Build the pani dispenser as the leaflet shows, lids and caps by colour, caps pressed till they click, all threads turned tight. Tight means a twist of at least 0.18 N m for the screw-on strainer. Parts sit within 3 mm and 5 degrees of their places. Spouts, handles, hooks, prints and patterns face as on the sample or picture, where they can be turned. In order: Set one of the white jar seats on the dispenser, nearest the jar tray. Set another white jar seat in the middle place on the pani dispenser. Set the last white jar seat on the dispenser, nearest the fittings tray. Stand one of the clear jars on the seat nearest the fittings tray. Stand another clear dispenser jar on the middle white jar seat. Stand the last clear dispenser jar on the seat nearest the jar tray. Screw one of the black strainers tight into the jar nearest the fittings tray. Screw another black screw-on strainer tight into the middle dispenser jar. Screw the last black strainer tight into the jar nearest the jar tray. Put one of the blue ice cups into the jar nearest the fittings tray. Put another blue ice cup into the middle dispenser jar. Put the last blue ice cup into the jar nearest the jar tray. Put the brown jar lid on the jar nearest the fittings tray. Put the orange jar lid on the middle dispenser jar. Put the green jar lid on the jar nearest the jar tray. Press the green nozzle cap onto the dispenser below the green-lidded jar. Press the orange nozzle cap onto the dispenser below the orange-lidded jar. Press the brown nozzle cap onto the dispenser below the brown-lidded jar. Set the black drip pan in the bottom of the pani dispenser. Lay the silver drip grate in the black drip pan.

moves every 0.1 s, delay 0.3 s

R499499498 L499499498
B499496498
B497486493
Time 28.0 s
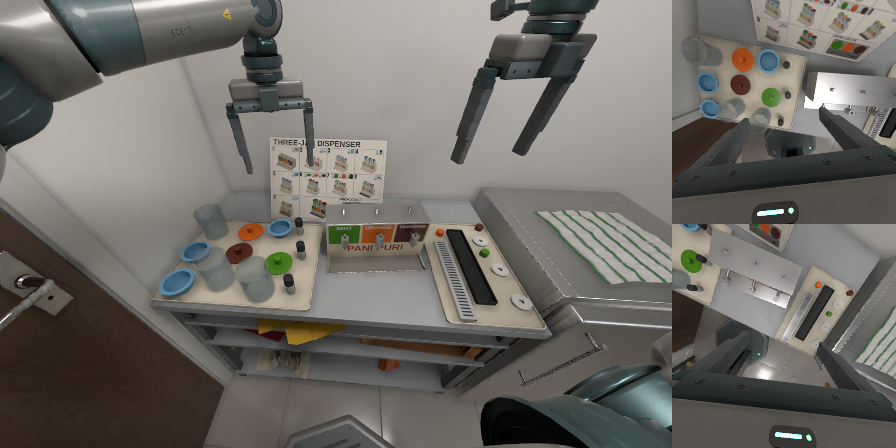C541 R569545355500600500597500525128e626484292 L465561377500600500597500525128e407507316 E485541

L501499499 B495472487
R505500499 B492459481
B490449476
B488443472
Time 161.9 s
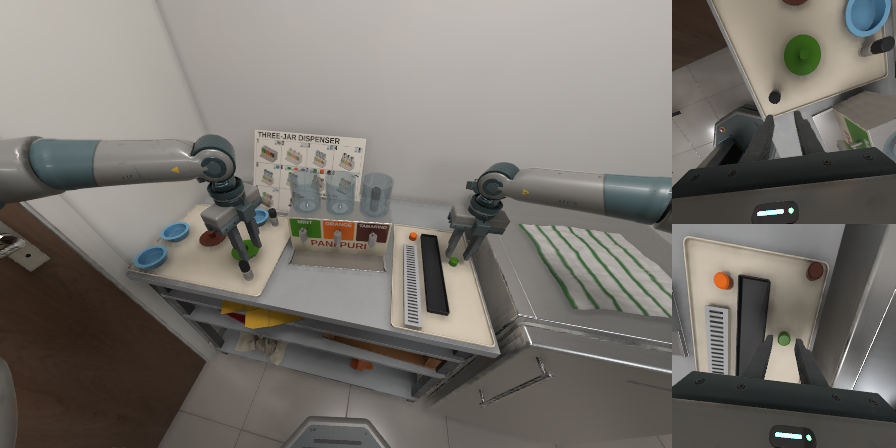C542 R591634367500600500598500479040e641545302 L440614355500600500538499592038e363537318 E502542

L491511499500490500500
hold
hold
hold
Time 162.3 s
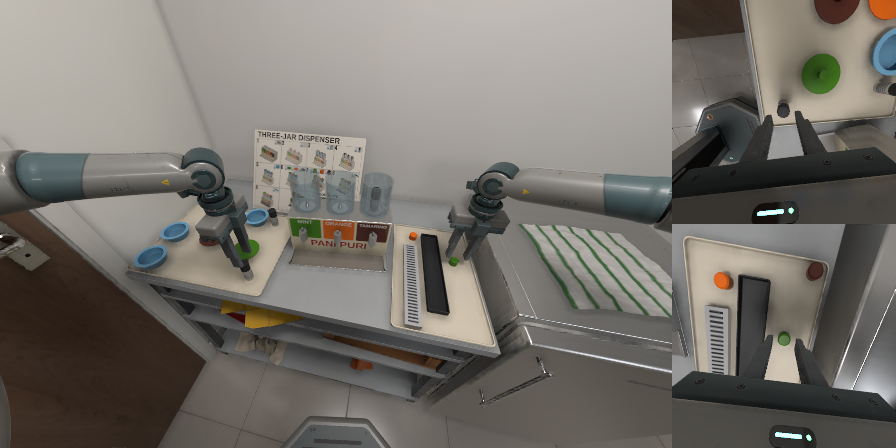C542 R591634367500600500598500479040e642545302 L433620355501600500514500599041e359540314 E502542

hold
hold
hold
hold
L501499499
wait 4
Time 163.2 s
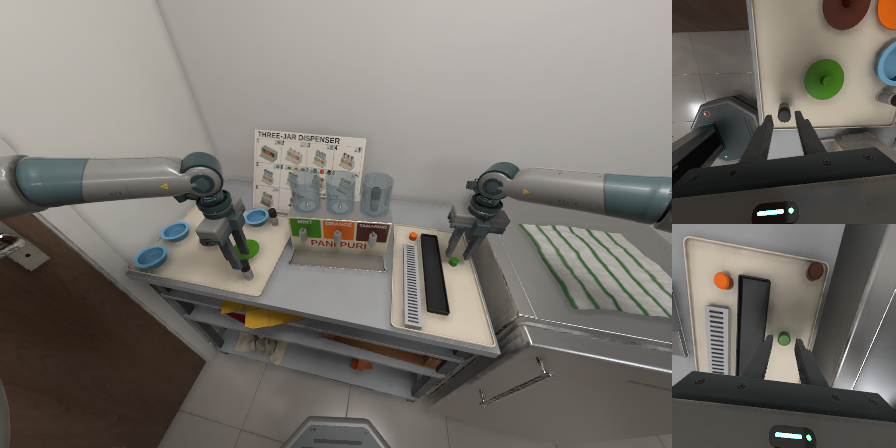C542 R591634367500600500598500479040e642545302 L432622355500600500510500599041e358540313 E502542

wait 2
L500504500
L500509500
L500516500
L500519500
L500518499
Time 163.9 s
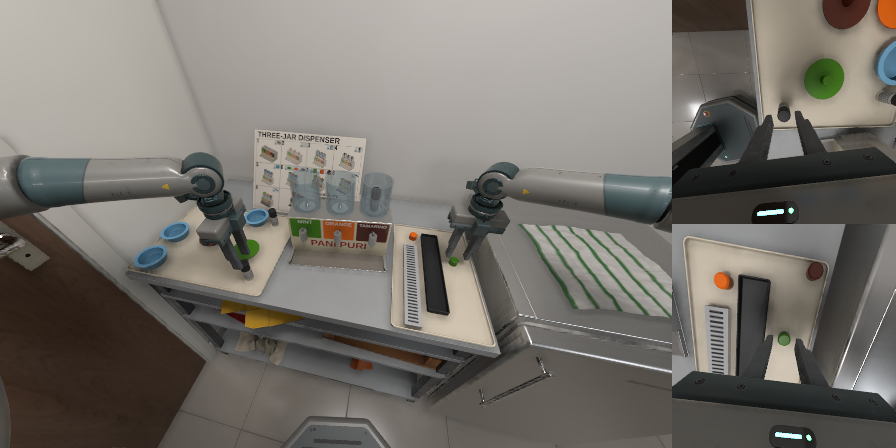C542 R591634367500600500598500479040e641545302 L432622355500600500510500599041e358541314 E502542

L499513499
L500507499
hold
L500500499
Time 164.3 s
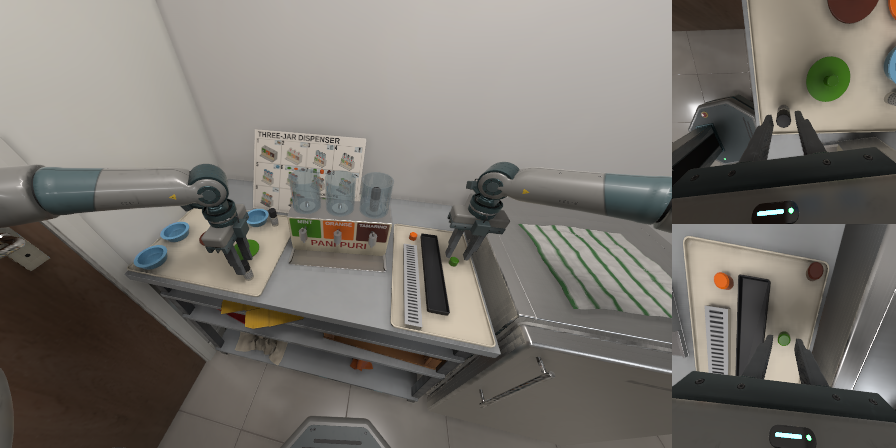C542 R591634367500600500598500479040e641545302 L432629355500600500510500600041e359544315 E502542

L500499499500500500478
hold
hold
hold
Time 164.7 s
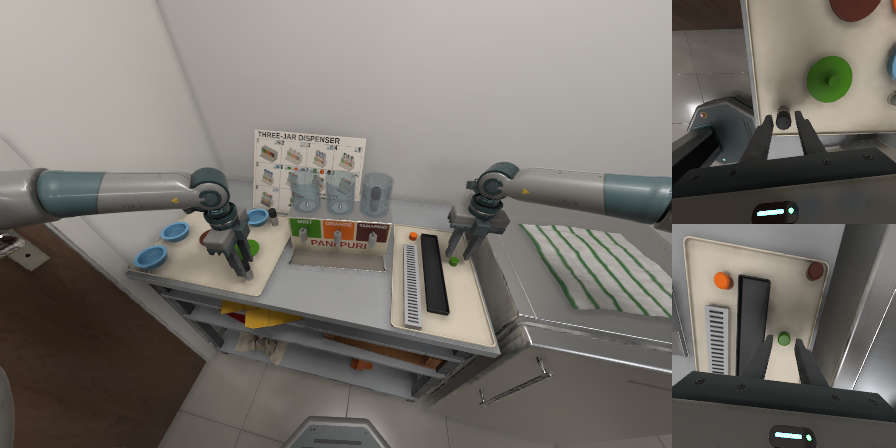C542 R591634367500600500598500479040e642545302 L432630355500600500510500599040e359545315 E502542

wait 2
L502491499500496500500
L504484498500492500500
L507477497500486500500
L510477496500481500500
L512478496500478500500e509486507
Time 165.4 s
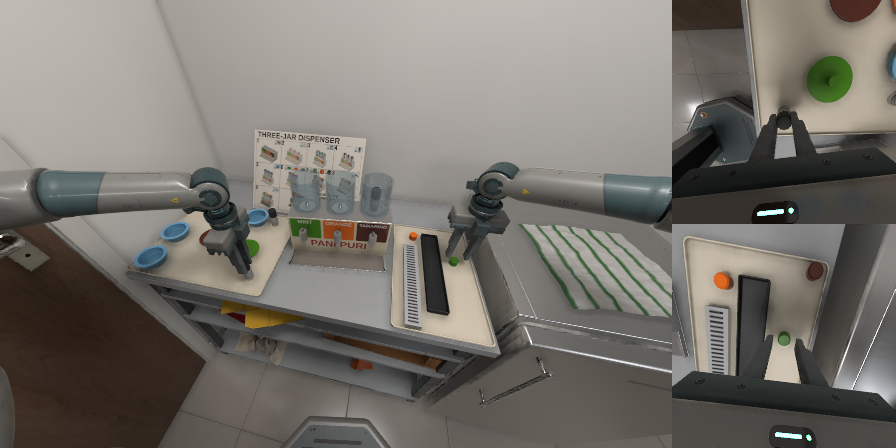C542 R591634367500600500598500479040e642545302 L432630355500600500509500600025e359545315 E502542

L513482497500477500500
L512484497500477500500
L512486497500477500500
L513486498500477500500
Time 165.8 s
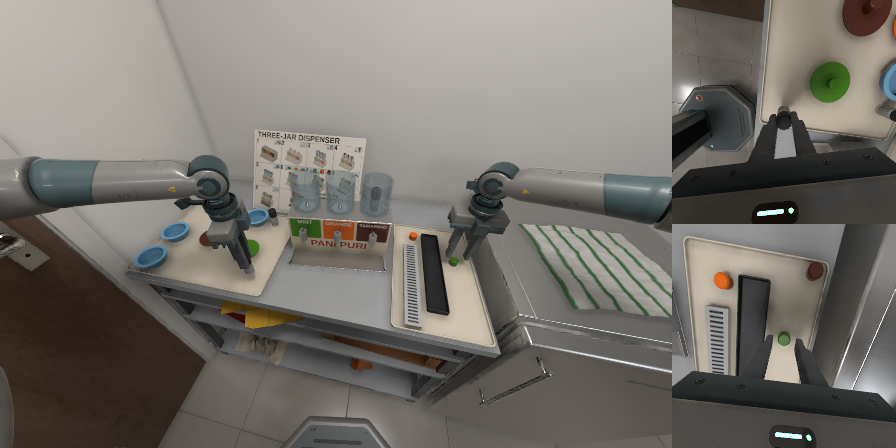C542 R591634367500600500598500479040e642545302 L435622354500600500488500599025e360541316 E502542

L513486499500477500500
L514486499500477500500
L513486500500477500500
L514486500500477500500
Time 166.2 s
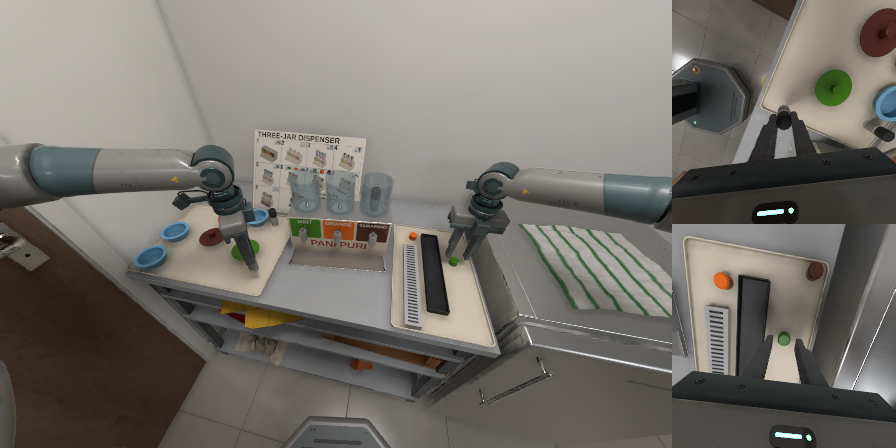C542 R591634367500600500598500479040e641545302 L440617354500600500461500592025e363537318 E502542

L514485501500477500500e511489508
L514485502500477500500e512487508
L514485502500477500500
L514485502500477500500
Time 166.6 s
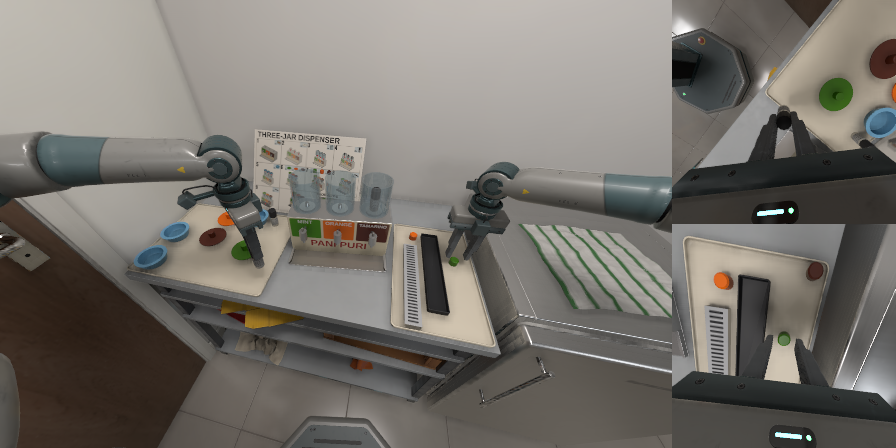C542 R591634367500600500598500479040e641545302 L445613354500600500437500577025e367535321 E502542

L515484503500477500500
L515484504500477500500
L515483505500477500500
L516483505501477500500
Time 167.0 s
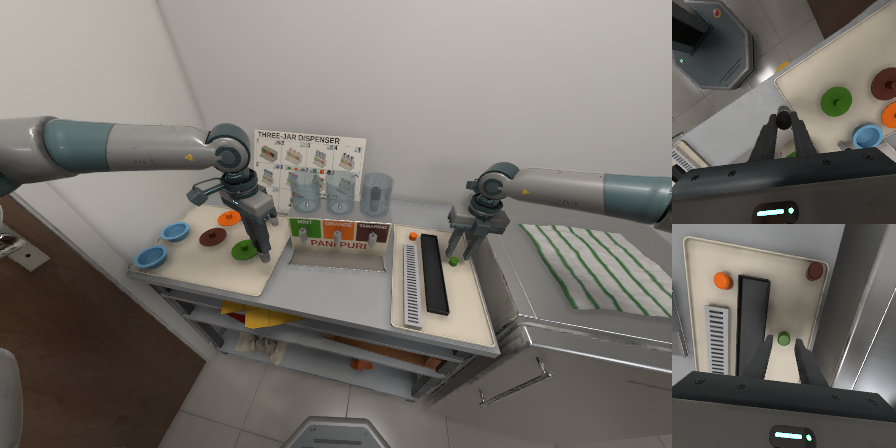C542 R591634367500600500598500479040e641545302 L450608355500600500417500556025e371530323 E502542

L516483505501477499500
L516483506500477499500e517486507
L515482506500476499500
L516481508500476500500
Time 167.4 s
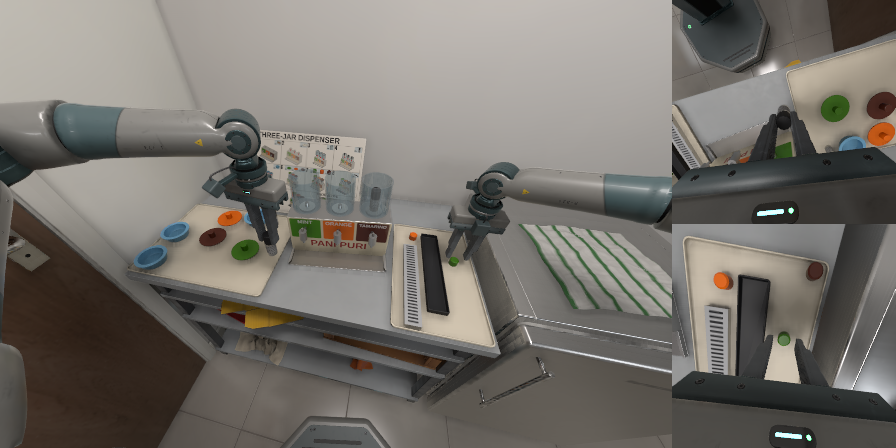C542 R591634367500600500598500479040e641545302 L455602357500600500405500531025e376526326 E502542

L516481507500477500500
L517480509500477500500
L517480509500477500500
L517480510500477500500
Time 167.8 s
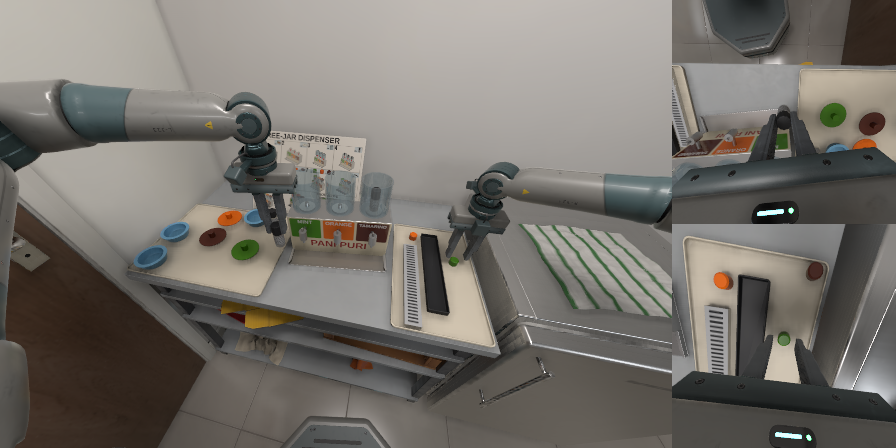C542 R591634367500600500598500479040e641545302 L461596359500600500400500502025e382521328 E502542

L517479510501477500500
L517479511501477500500
L517479511501477500500
L517478512500477500500
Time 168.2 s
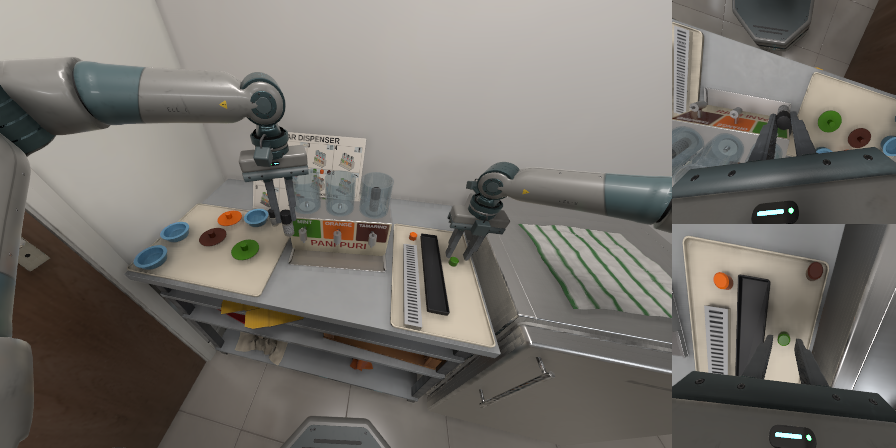C542 R591634367500600500598500479040e641545302 L467589363500600500403500474025e388516330 E502542

L518477512500477500500
L518477513500477500500
L518476514500477500500e526483502
L518476514500477499500
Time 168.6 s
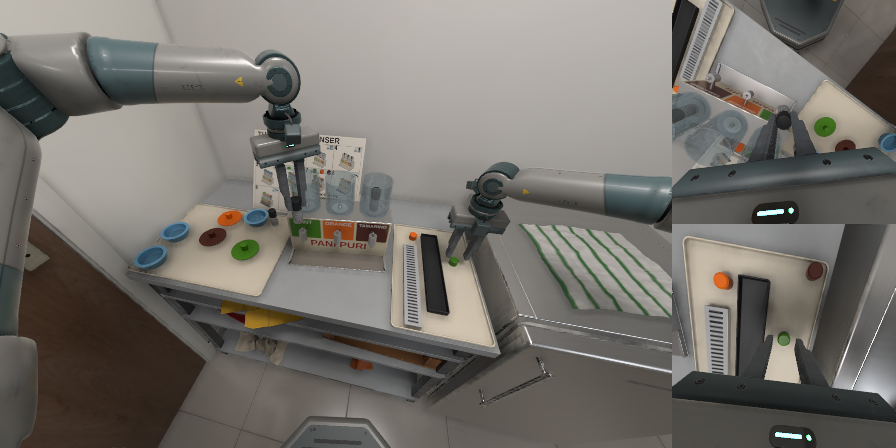C542 R591634367500600500598500479040e641545302 L473582367500600500415500448025e396511332 E502542

L519475515501477499500
L519475515501477500500
L519475516501477500500
L519477517500477500500
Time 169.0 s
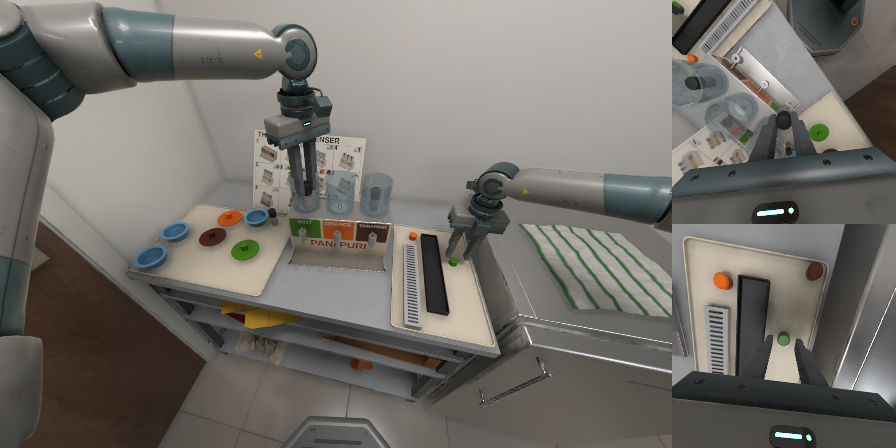C542 R591634367500600500598500479040e641545302 L480574372500600500433500426025e405505332 E502542

L519480518500477500500
L519487518500477500500
L519492518501477500500
L520497519501476500500
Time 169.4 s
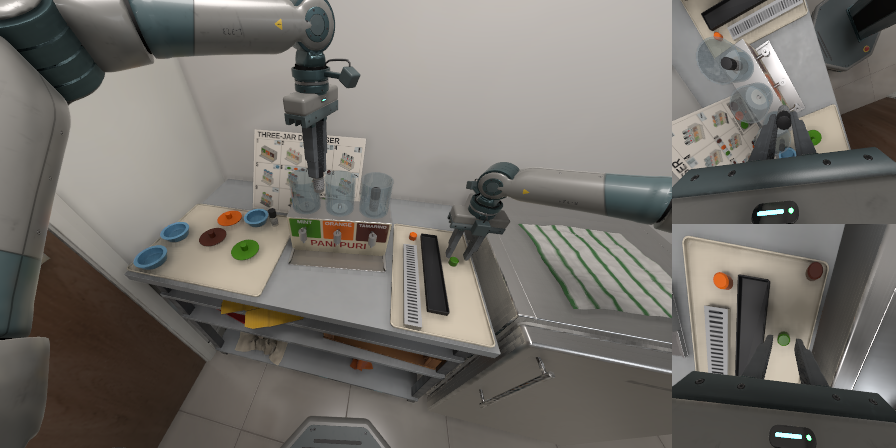C542 R591634367500600500598500479040e641545302 L487566378500600500457500410025e415500333 E502542

L520500519501477500500
L518502518501479500500
L515502515501483499500
L509501509501489499500
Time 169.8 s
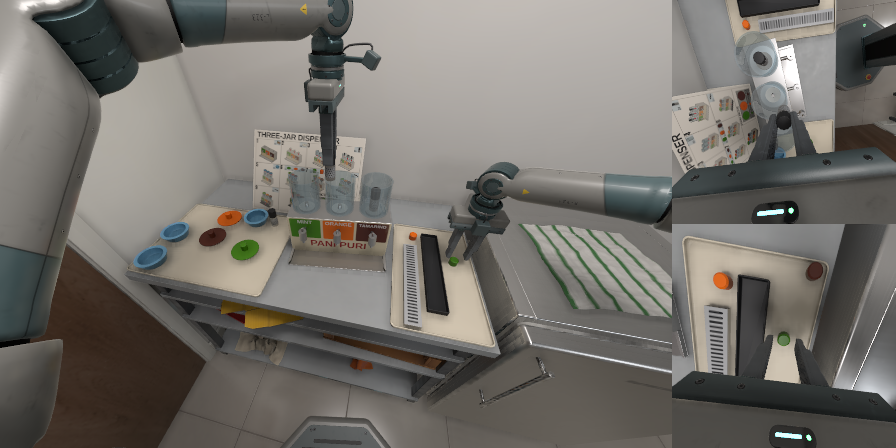C542 R591634367500600500598500479040e641545302 L495562385500600500484500401025e426499334 E502542

L503500503
hold
L498499498500500500500
hold
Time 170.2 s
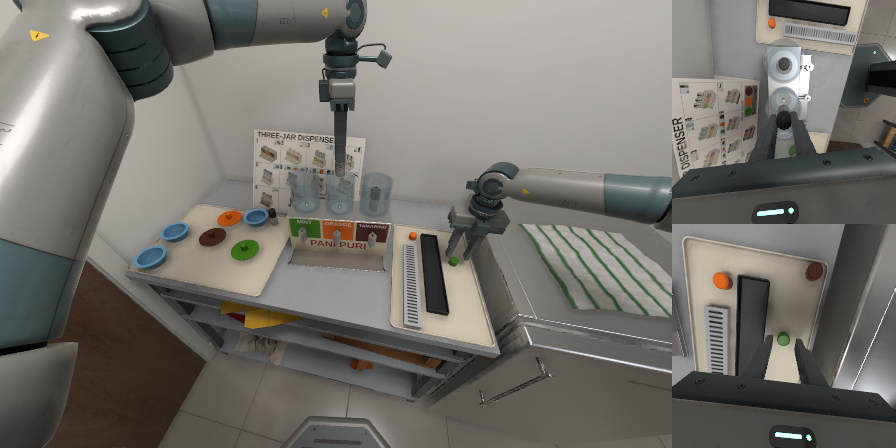C542 R591634367500600500598500479040e641545302 L500563391500600500506500400025e434500335 E502542

hold
hold
hold
hold
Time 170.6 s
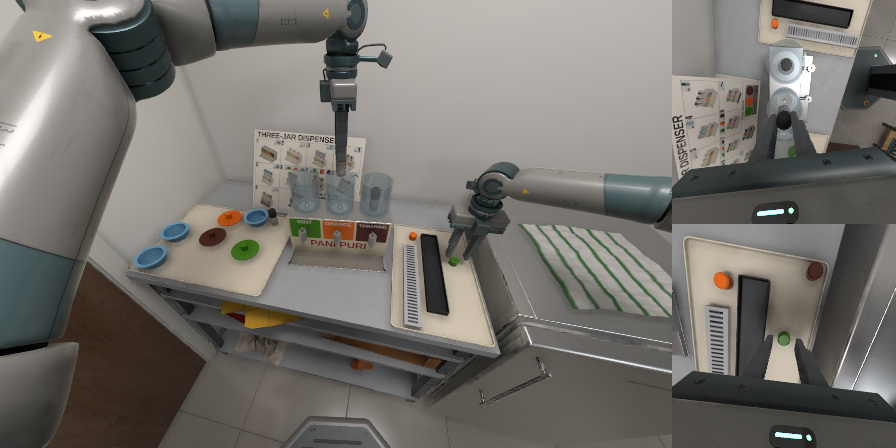C542 R591634367500600500598500479040e641545302 L501563391500600500507500400025e435500335 E502542

hold
hold
L498498499
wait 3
L498505498
L497512497
L497526497
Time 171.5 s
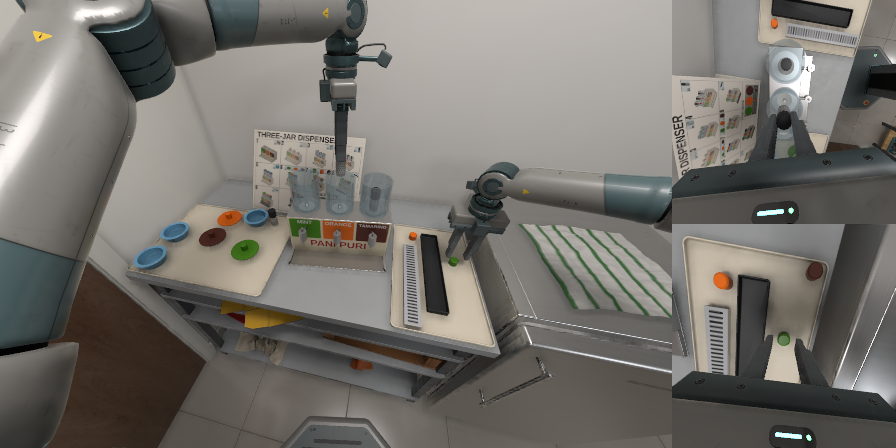C542 R591634367500600500598500479040e641545302 L500563391500600500507500400025e435500335 E502542

L497536498
L498543499
L498544499
L499535499
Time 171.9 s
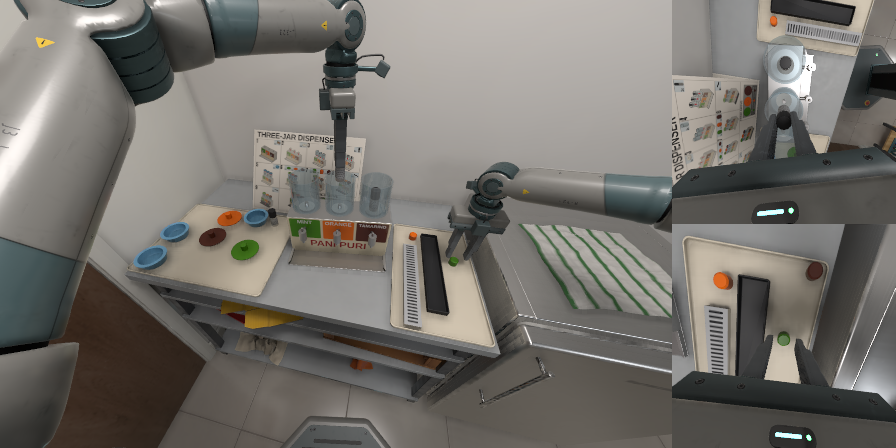C542 R591634367500600500598500479040e641545302 L500569391500600501507501400025e433502336 E502542

L499525498
L499512498500500500500
hold
hold
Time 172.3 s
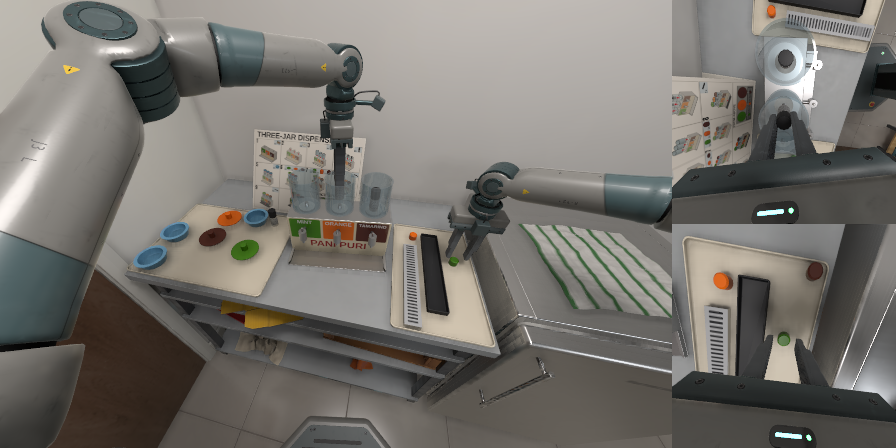C542 R591634367500600500598500479040e641545301 L500583391500600500507500400025e431508339 E502542

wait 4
L499500499
L500501500
L500504500
L500506499
L499508498
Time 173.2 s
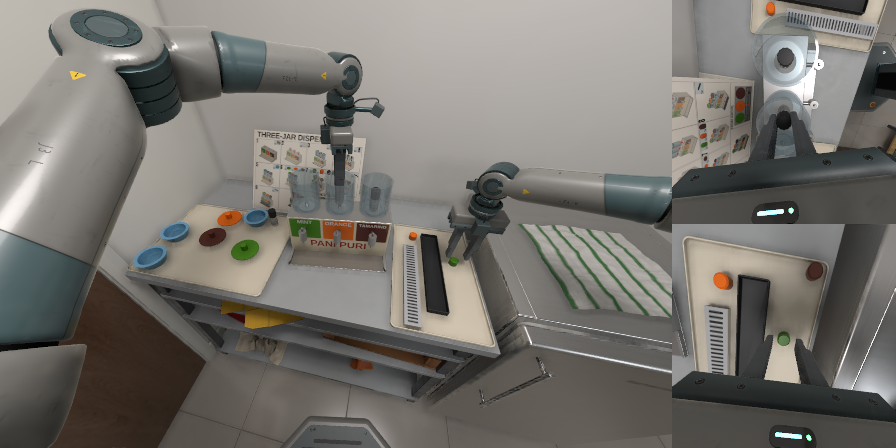C542 R591634367500600500598500479040e641545302 L500586390500600500507500400025e431510340 E502542

L498507498
L498505499
hold
hold
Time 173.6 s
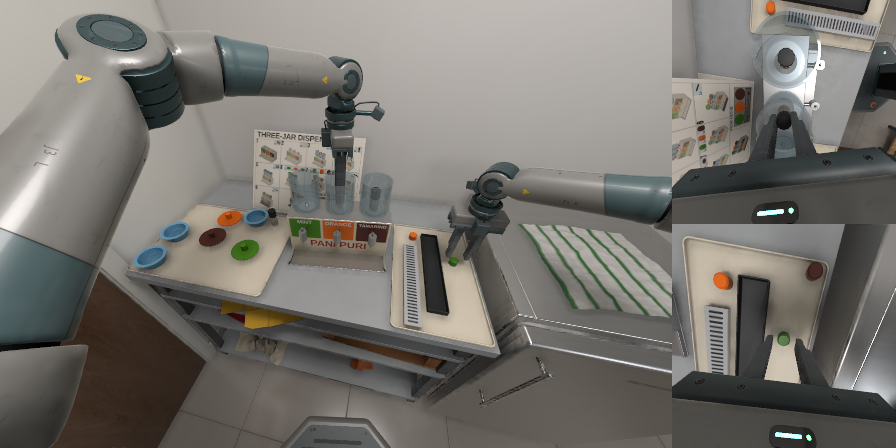C542 R591634367500600500598500479040e641545302 L500588390500600500507500400025e431511340 E502542

L499500500500522500500
L499500500500545500500
L499500500500562500500
L499500500500566500500
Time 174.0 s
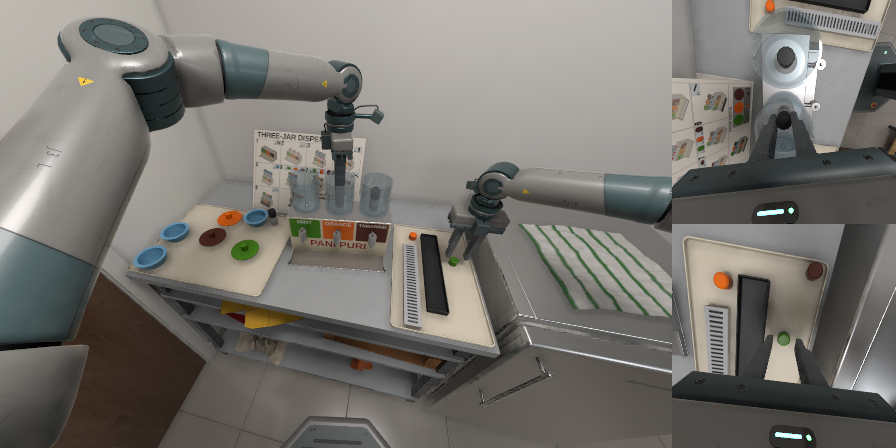C542 R591634367500600500598500479040e641545302 L500589391500600500507500400025e431511341 E502542

L499500500500566500500
L499500500500566500500
L499500500500566500500e501512504
L500500500500567500500
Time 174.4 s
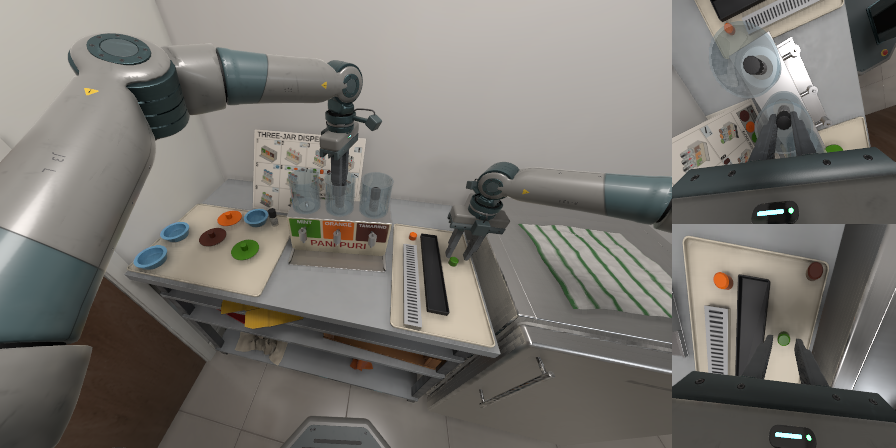C542 R591634367500600500598500479040e641545302 L500589391500600500448500415025e430515342 E502542

L500500500500567500500
L500500500500566500500
L500500500500566500500
L500500500500566500500
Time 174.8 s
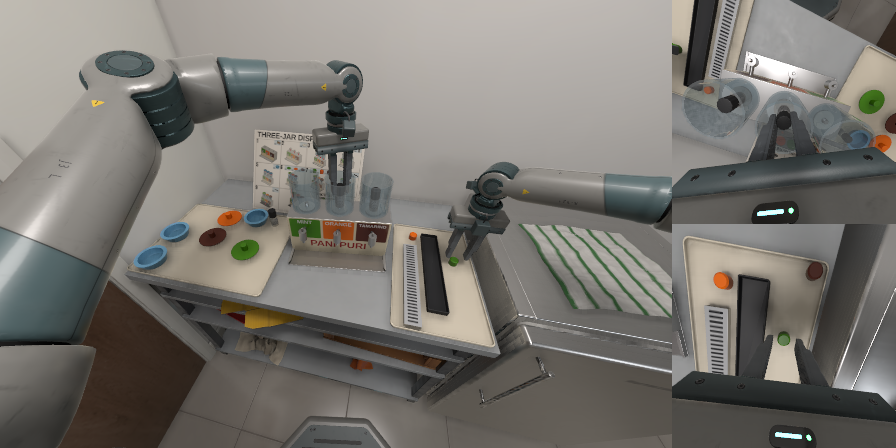C542 R591634367500600500598500479040e641545302 L500589391500600500402500478025e429519343 E502542

L500500499500567500500
L500500499500567500500
L500500499500566500500
L500500499500566500500
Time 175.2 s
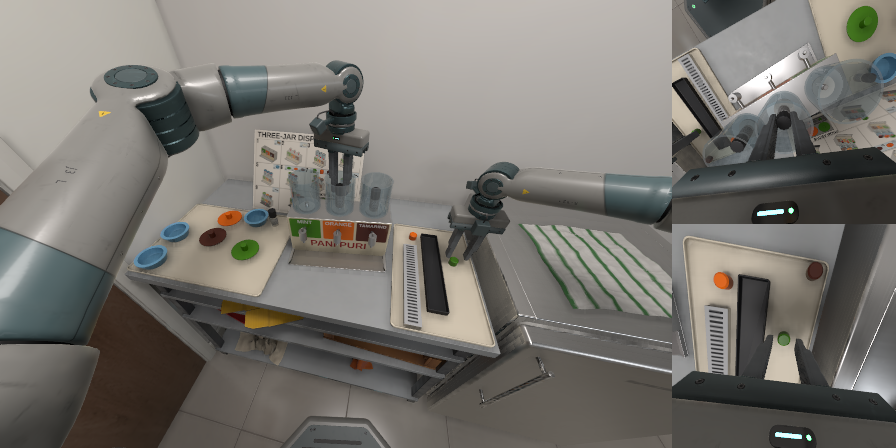C542 R591634367500600500598500479040e641545302 L501589391500600500417500556025e429523345 E502542

L500500499500566500500e501507501
L500500498500567500500
L500499498500567500500
L499499498500567500500
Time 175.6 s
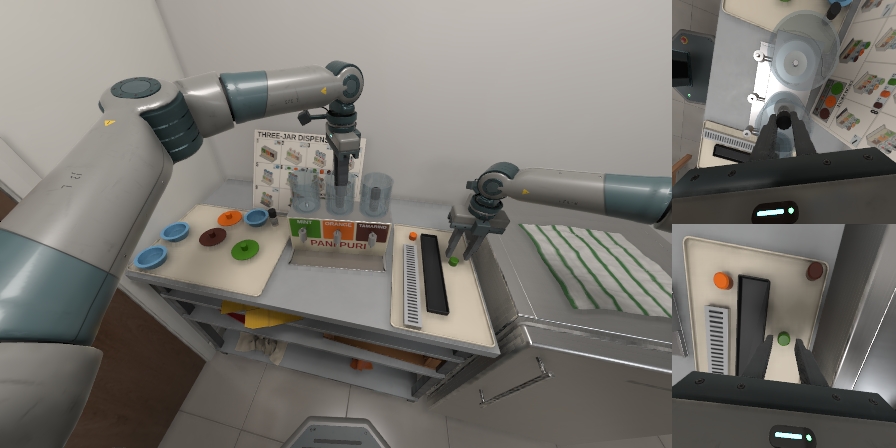C542 R591634367500600500598500479040e641545302 L501589391500600500483500599025e429526345 E502542

L499499498500566500500
L499499498500566500500
L499499498500566500500
L499499498500566500500
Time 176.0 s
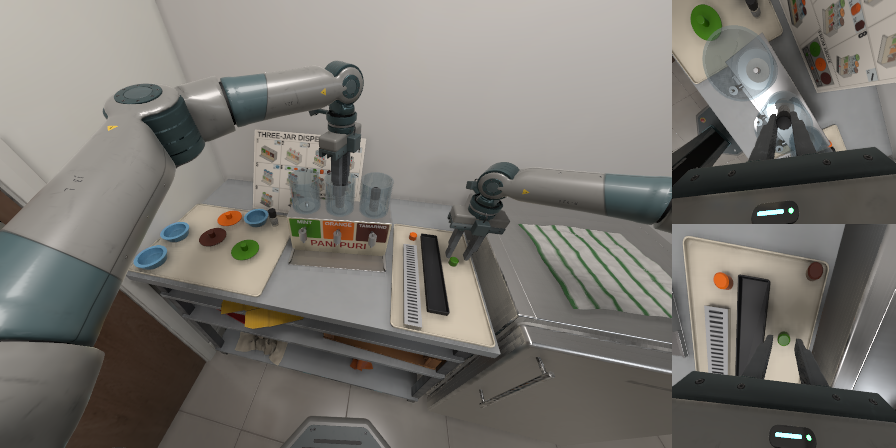C542 R591634367500600500598500479040e641545302 L501589390500600500560500580025e428528346 E502542

L499499499500566500500
L499499499500566500500
L498499499500567500500
L498499499500563500500
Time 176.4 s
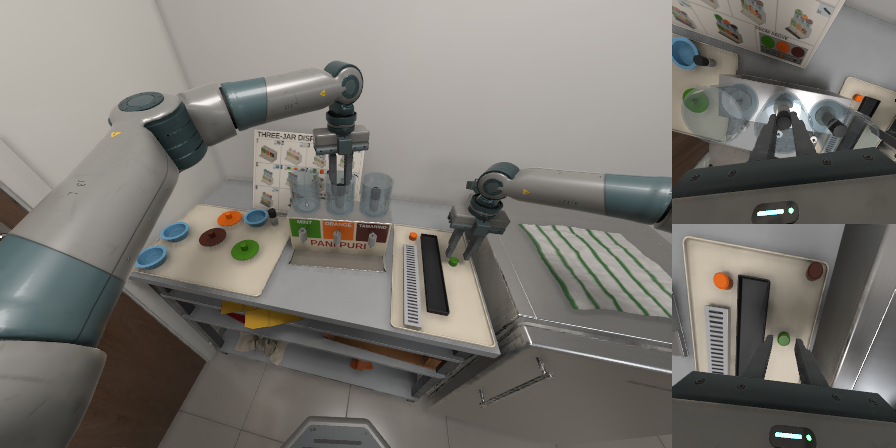C542 R591634367500600500598500479040e641545301 L501589390500600500599500512025e428531346 E502542

L498499499500544500500
L499499499500522500500
hold
hold
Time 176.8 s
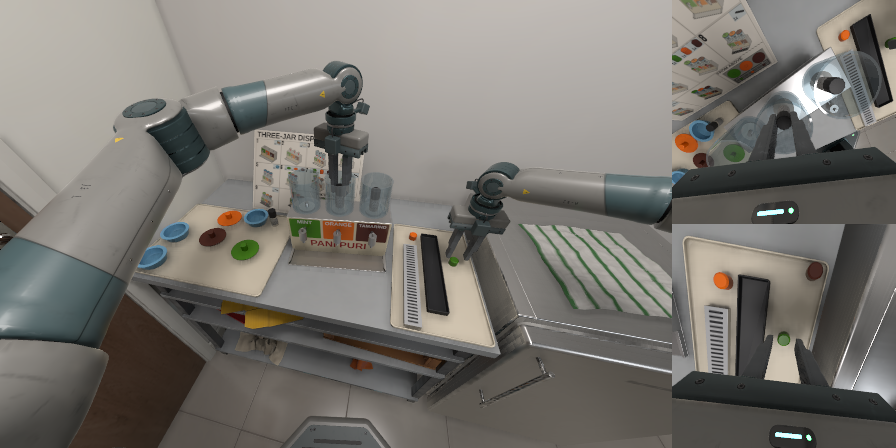C542 R591634367500600500598500479040e641545301 L500589390500600500578500437025e428533347 E502542

hold
L499499499500500500510
L499499499500500500509
hold
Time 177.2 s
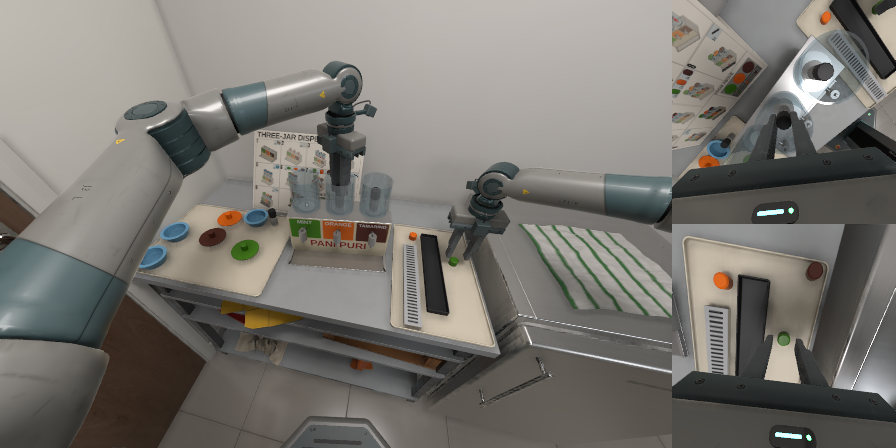C542 R591634367500600500598500479040e641545302 L500590390500600500564500423025e428534347 E502542

hold
L499499498500497500500
L499499499500479500500e502496499
L499499499500458500500
L499499499500442500500
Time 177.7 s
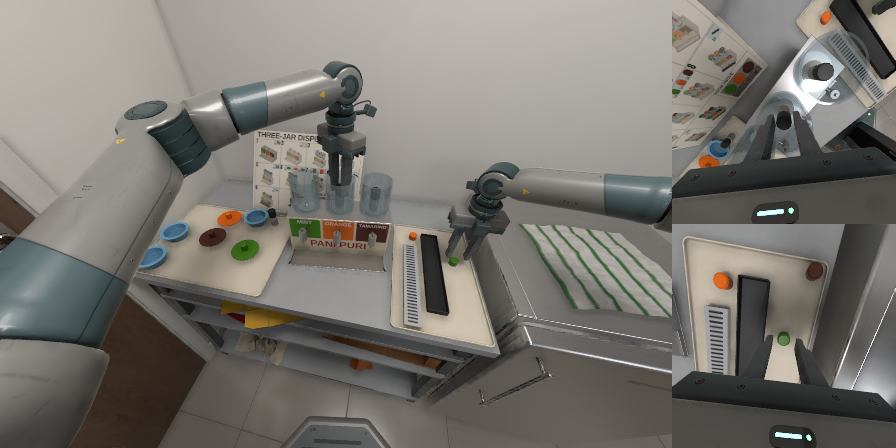C542 R591634367500600500598500479040e641545302 L500589390500600500564500423034e428534347 E502542

L499498499500437500500
L499499499500436500500
L499499499500436500500
L500499499500436500500
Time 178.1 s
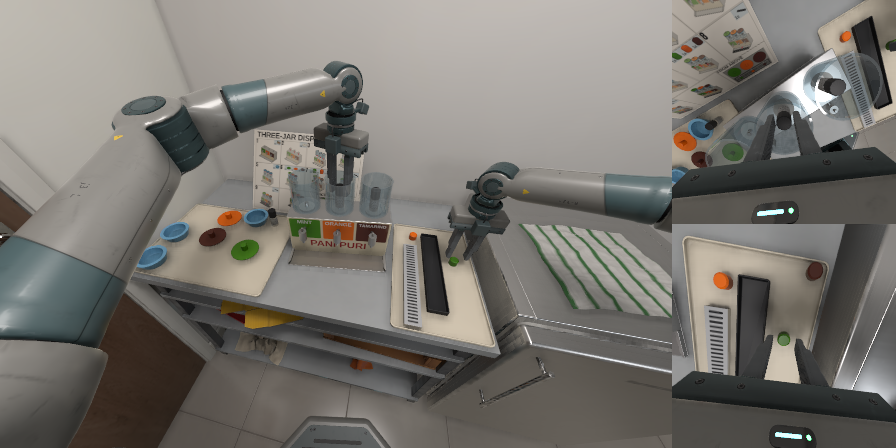C542 R591634367500600500598500479040e641545302 L500589390500600500589500455034e428532346 E502542

L499499500501437500500
L499499499501437500500
L499499499500436500500
L499499499500436499500e502493499
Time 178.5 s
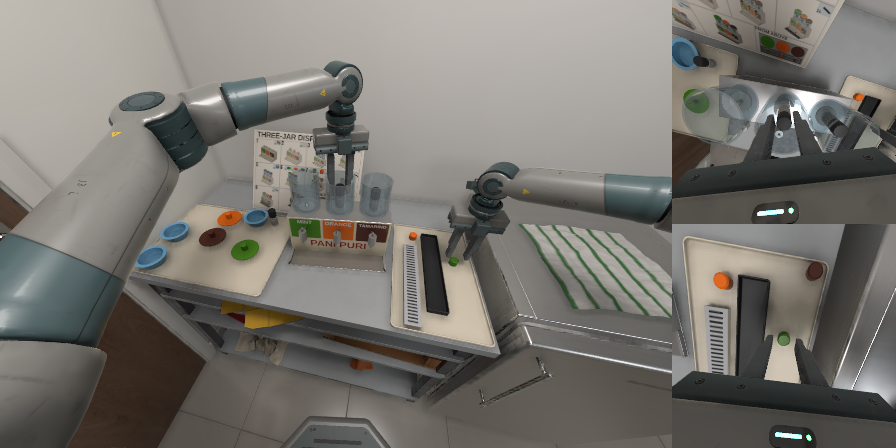C542 R591634367500600500598500479040e641545302 L500589390500600499595500531034e428531346 E502542

L499499499500436499500
L499499499500436500500
L499499498500436500500
L499499499500436500500
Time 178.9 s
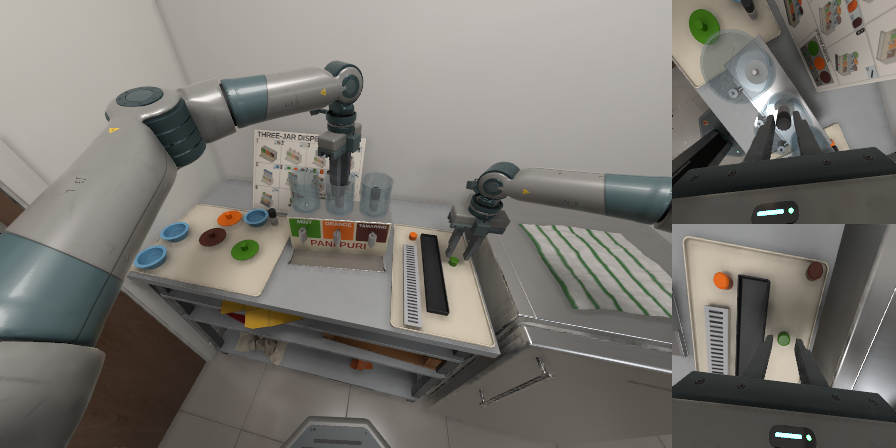C542 R591634367500600500598500479040e641545302 L500589391500600500546500589034e428529346 E502542

L499499499501437500500
L499499499500437500500
L499499498500436500500
L499498499500436500500e504490497
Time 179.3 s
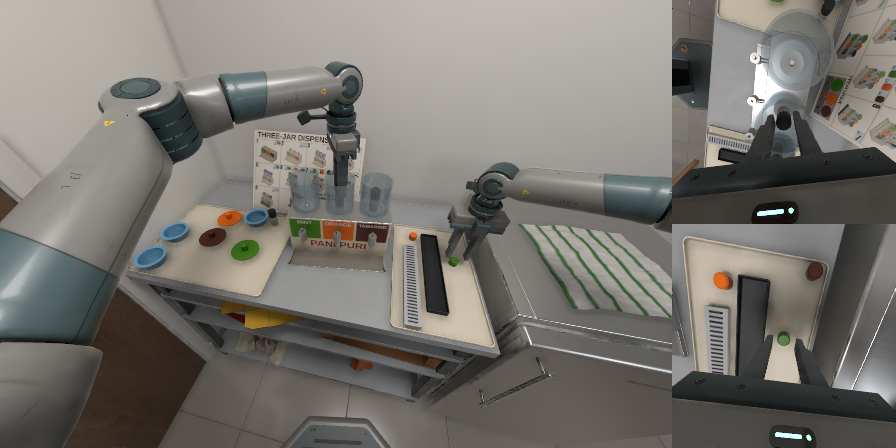C542 R591634367500600500598500479040e641545302 L500590391500600500471500596034e428526345 E502542

L499499499500436500500
L499498499500436500500
L499499498500436500500
L498499499500436500500
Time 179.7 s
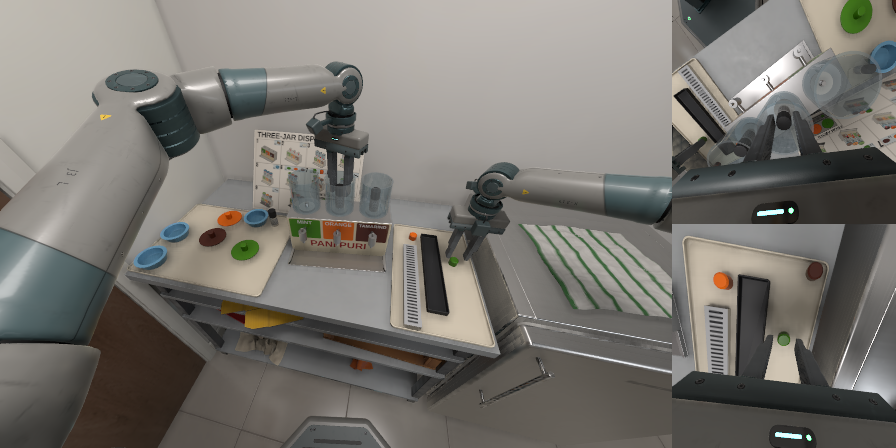C542 R591634367500600500598500479040e641545302 L500590391500600500412500547034e428523344 E502542

L499499499500437500500
L499499499500437500500
L499498499500436500500
L499499499500436500500
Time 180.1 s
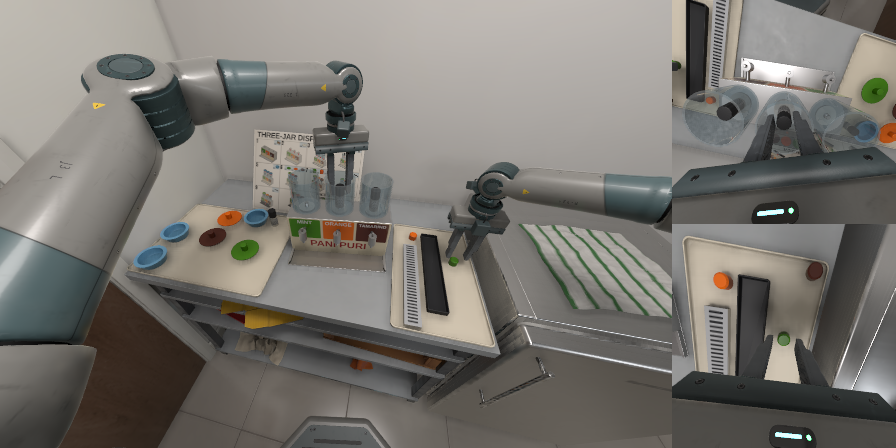C542 R591634367500600500598500479040e641545302 L500589391500600500404500472034e429519343 E502542

L498499499500436500500
L499499499500436500500e509487496
L499499499500440500500
L499499498500458500500
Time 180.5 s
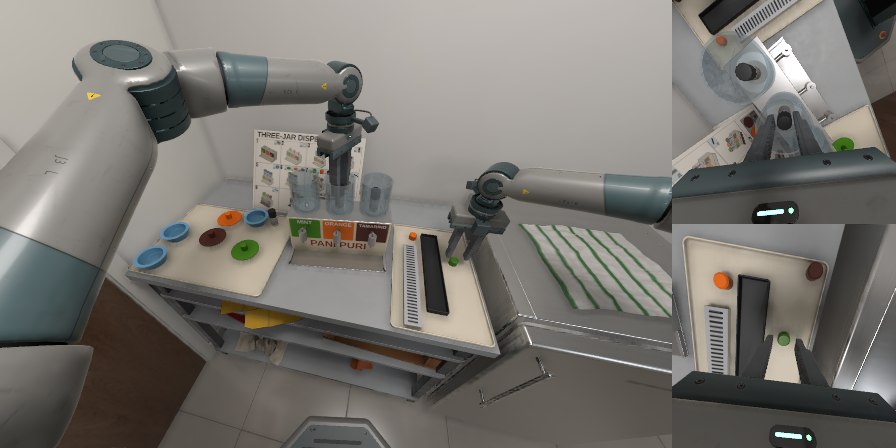C542 R591634367500600500598500479040e641545302 L500590391500600500451500413034e430516342 E502542

L499499498500479500500
hold
L499499499500499500485
hold
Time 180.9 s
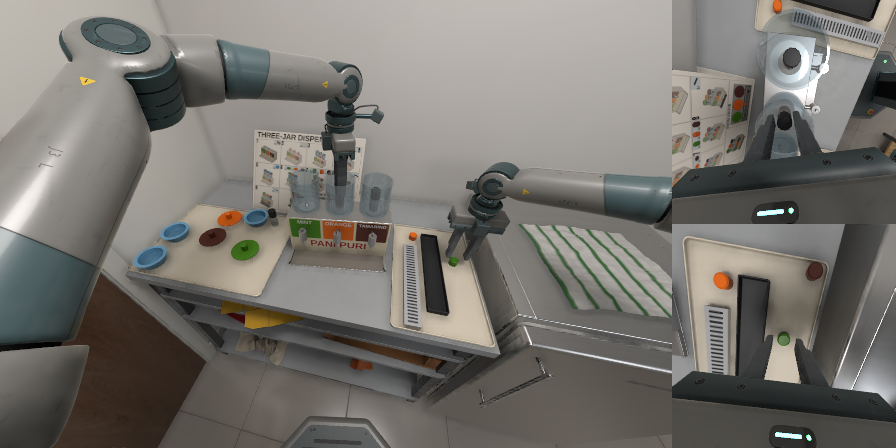C542 R591634367500600500598500479040e641545302 L500590391500600500520500402034e432511340 E502542

hold
hold
hold
hold
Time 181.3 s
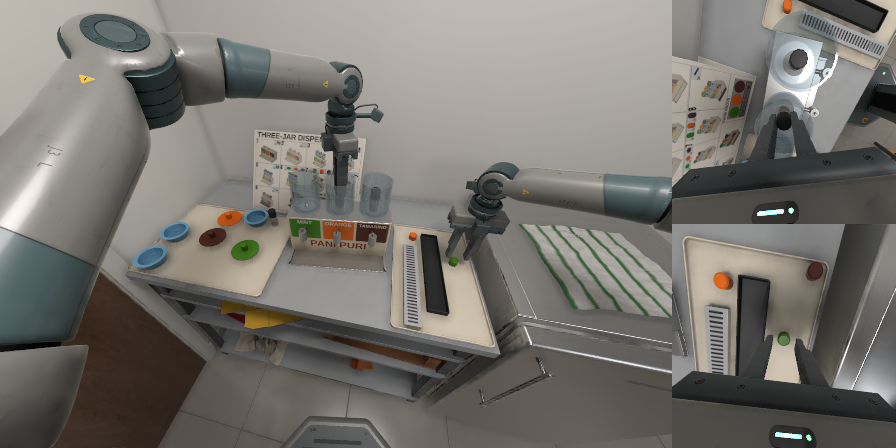C542 R591634367500600500598500479040e641545302 L500590390500600500525500403025e432510340 E502542

L499499499500523500500
L499499499500546500500
L499499499500564500500
L499499499500567500500
L499499499500568500500
L499499499500568500500
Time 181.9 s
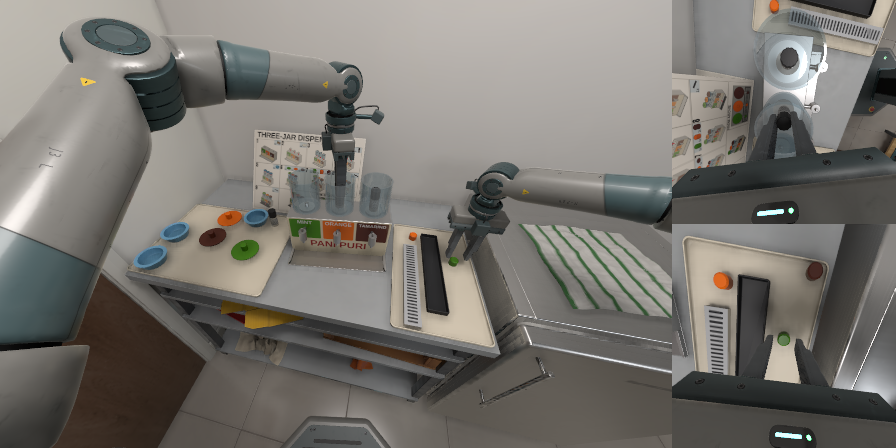C542 R591634367500600500598500479040e641545302 L500590390500600500502500400025e431512341 E502542

L499499499500569500500
L499499499500569500500
L499499499500568500500
L499499499500568500500
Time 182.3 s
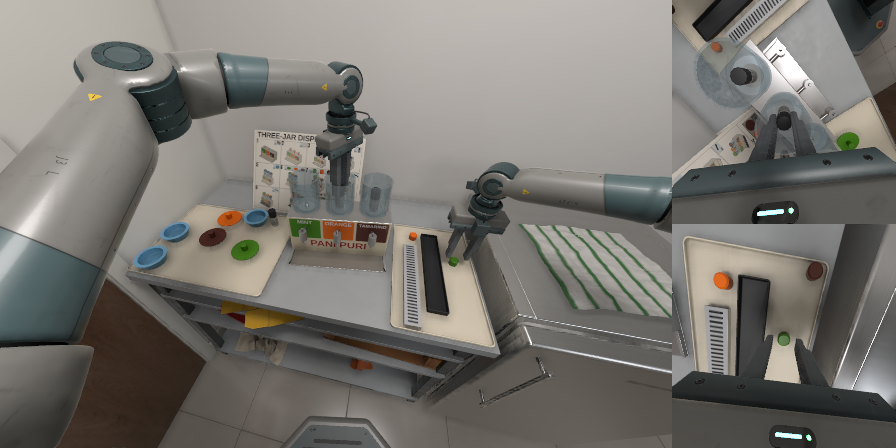C542 R591634367500600500598500479040e641545302 L501590390500600500428500430025e430517343 E502542

L499499499500568500500
L499499500500569499500e501510503
L499499499500569499500
L499499499500568499500
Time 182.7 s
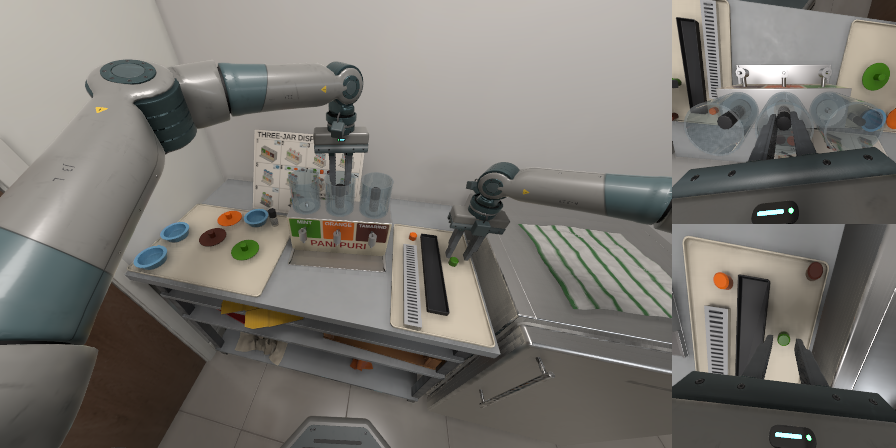C542 R591634367500600500598500479040e641545302 L500590390500600500400500506025e429522344 E502542

L499499499500568500500
L499499499500568500500
L499499499500568499500
L499499499500569499500
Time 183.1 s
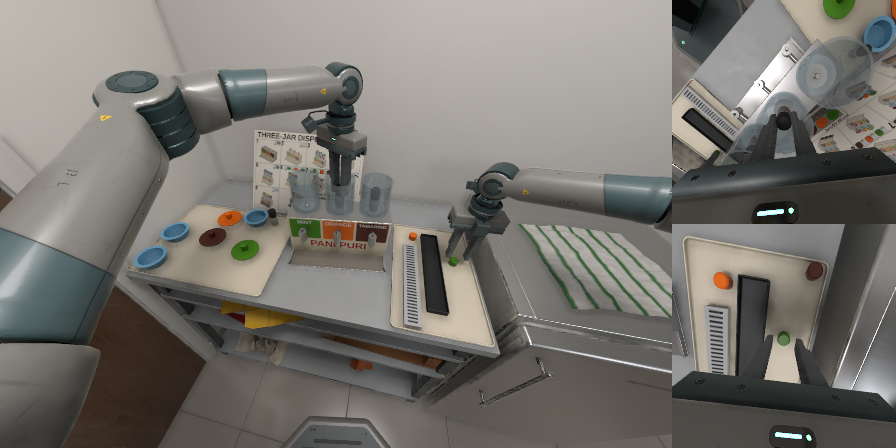C542 R591634367500600500598500479040e641545302 L500590391500600500438500578025e428525345 E502542

L499499499500569500500
L499499499500569500500
L499499499500568500500
L499499499500568500500
